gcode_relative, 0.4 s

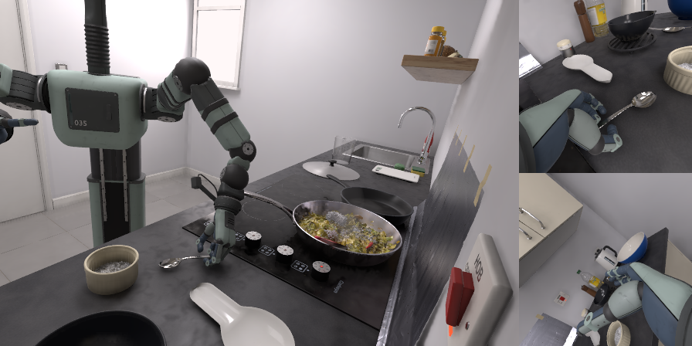R 504 -25 246, 43 89 17, 90 -40 -19, 81, tips 13 -10 103, 18 89 104, 3 90 105, -11 90 102. L 556 334 -2, 6 -53 -84, -94 -32 14, 14, tips 14 -21 91, 14 -58 91, 5 -37 63, -9 -34 55. Camera 1086 306 387, -92 24 -32, 21 97 12

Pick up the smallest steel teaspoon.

T2 G91 G1 X0.2 Y0.3 Z-3.6 A0.0 B0.0 C0.0 S13.4
